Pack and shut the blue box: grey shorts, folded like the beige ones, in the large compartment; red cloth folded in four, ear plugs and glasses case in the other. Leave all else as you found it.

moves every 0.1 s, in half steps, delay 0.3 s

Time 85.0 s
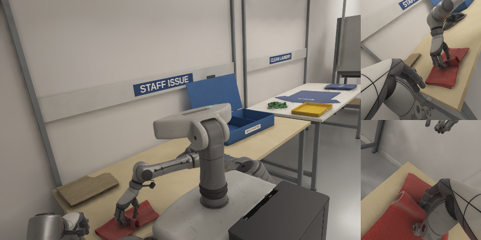C517 R423683474500600500425500434023t517537631i524573634m507578634r489578631e527629506 L398650414498598521510521403040t514477634i525421635m507421635r489421631e382566303

Rt498494502i500500501r500495500
Rt498496502m500498501r500496500
Rt499496502m500499501r500497500
Rt499499500i501500500m500498500r500498500
Rt500506498i500496499m500496499r500497500
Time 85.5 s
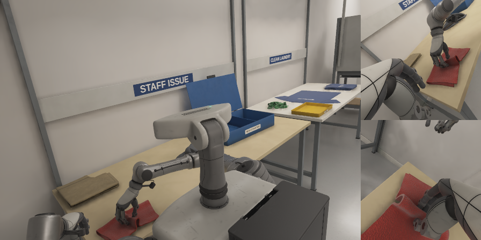C517 R423683474500600500425500434016t517538632i524568634m507573634r489571631e527629506 L398650414498598521510521403040t514477634i525421635m507421635r489421631e382566303

Rt500512496i500493498m500495499
Rt501517494i499490497m500494499
Rt501516494i499491497
Rt501515495i499491498m500495499r500499500
Rt501515495
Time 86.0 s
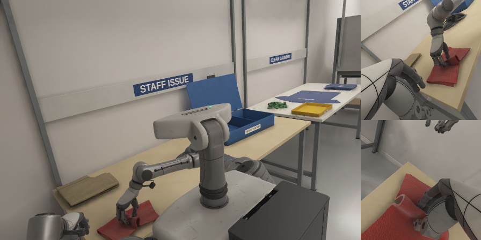C517 R423683474500600500425500434012t517539632i524566634m507569634r489567632e527629506 L398650414498598521510521403040t514477634i525421635m507421635r489421631e382566303

Rt501515494i499490497m499495499r500498500
Rt501516494i499489497m499494499r500497500
Rt501517494
Rt501517493m500494498
Rt501518493i498489496m500493498r500498500
Rt501518493i498488496r500497499
Rt501518493
Rt501519493
Rt501519493r500498500
Rt502519493i499488496m500493498
